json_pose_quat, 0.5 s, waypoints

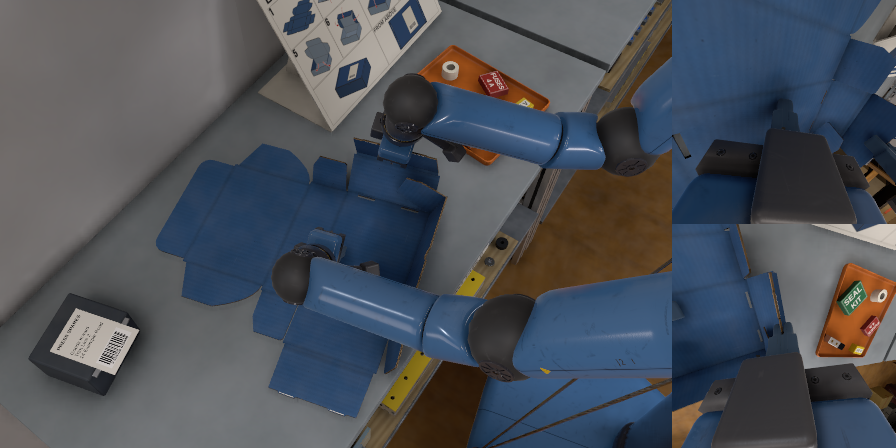R 529 -150 925, 17 -32 -93, 4 -94 33, 2. L 577 11 815, 3 -66 -75, 3 -75 66, 0. Base. Camera 323 530 1818, 23 -48 -85, -92 -38 -4
{"right": {"position": [0.529, -0.150, 0.925], "rotation": [0.167, 0.982, 0.032, 0.083], "gripper": 0.002}, "left": {"position": [0.577, 0.011, 0.815], "rotation": [0.352, 0.936, 0.018, 0.010], "gripper": 0.000}, "base": [0.000, 0.000, 0.000]}

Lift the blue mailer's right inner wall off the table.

{"right": {"position": [0.527, -0.095, 0.930], "rotation": [0.252, 0.957, 0.053, 0.130], "gripper": 0.000}, "left": {"position": [0.574, 0.010, 0.797], "rotation": [0.342, 0.939, 0.020, 0.008]}}
